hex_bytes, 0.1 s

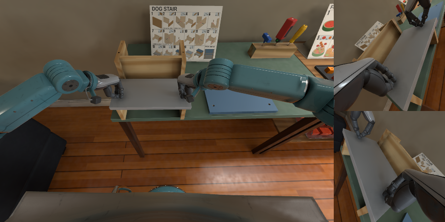R 69 439 373, -2 100 3, -50 -4 87, 0, tips 11 38 119, 21 46 124, 4 48 124. L -207 437 370, 3 100 4, -47 5 -88, 0, tips 13 -46 120, 25 -53 125, 2 -48 125. Base. Camera 1370, 0 83 56, 100 0 0

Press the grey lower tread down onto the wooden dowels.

8027FF779800800800FF480E7FF8048008008008008008007FD7FD779800800800FF98008008007F2808801800800800800800800
